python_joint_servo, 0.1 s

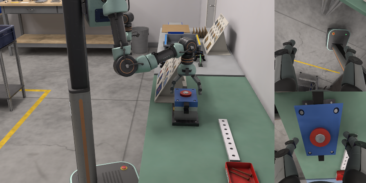R joints -2 17 110 17 -106 25, 400 -310 139, 0 -1 -100, 94 -33 1, 120, tips 0 -69 145, 12 69 146, -12 68 146. L joints -43 72 130 49 -68 131, 254 370 154, 0 0 -100, 0 -100 0, 126, tips 0 75 145, 12 -74 147, -12 -74 147. Torso joints 919. Base. Camera -177 -1666 783, 21 89 -40, 97 -24 -2
right.servo_j([-0.041, 0.296, 1.918, 0.295, -1.858, 0.436])
right.gripper.move(0.120)
right.move_thumb(0.000, -0.069, 0.145)
right.move_index(0.012, 0.069, 0.146)
right.move_middle(-0.012, 0.068, 0.146)
left.servo_j([-0.747, 1.251, 2.275, 0.848, -1.194, 2.293])
left.gripper.move(0.126)
left.move_thumb(0.000, 0.075, 0.145)
left.move_index(0.012, -0.074, 0.147)
left.move_middle(-0.012, -0.074, 0.147)
torso.move(0.919)
base.move(0.000, 0.000, 0.000)

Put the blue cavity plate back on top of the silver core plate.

right.servo_j([-0.039, 0.402, 1.978, 0.413, -1.904, 0.497])
right.move_middle(-0.012, 0.069, 0.146)
left.servo_j([-0.747, 1.249, 2.277, 0.847, -1.196, 2.293])
